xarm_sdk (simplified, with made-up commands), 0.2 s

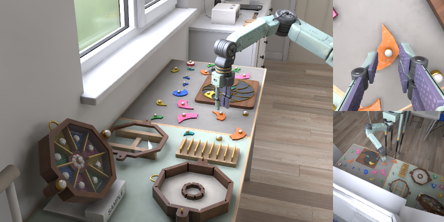R 709 209 55, 0 0 -100, -51 -86 0, 30. Base. Camera 294 1614 756, 39 -80 -45, -90 -43 0
arm.set_servo_cartesian([709.4, 208.6, 54.8, 179.8, -0.1, -30.7])
arm.set_gripper_position(210)
base.move(0.0, 0.0, 0.0)

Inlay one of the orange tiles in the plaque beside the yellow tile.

arm.set_servo_cartesian([707.2, 210.3, 46.8, 180.1, 0.1, -30.7])
